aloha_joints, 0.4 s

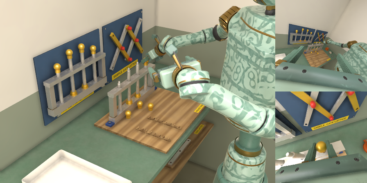R joints -37 54 26 109 33 -68 -93, 324 -644 252, 47 -58 -67, -78 -62 -1, 31. L joints 69 48 -38 80 -71 98 -76, 483 203 621, -4 -98 -19, -98 0 20, 110. Torso joints 528. Base. Camera 806 1083 1057, -21 -84 -49, -97 25 0
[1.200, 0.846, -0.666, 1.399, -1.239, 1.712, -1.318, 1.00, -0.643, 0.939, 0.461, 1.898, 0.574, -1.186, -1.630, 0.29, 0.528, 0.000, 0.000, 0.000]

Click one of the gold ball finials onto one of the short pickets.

[1.204, 0.841, -0.669, 1.397, -1.242, 1.709, -1.315, 1.00, -0.626, 0.936, 0.429, 1.867, 0.548, -1.155, -1.630, 0.20, 0.528, 0.000, 0.000, 0.001]
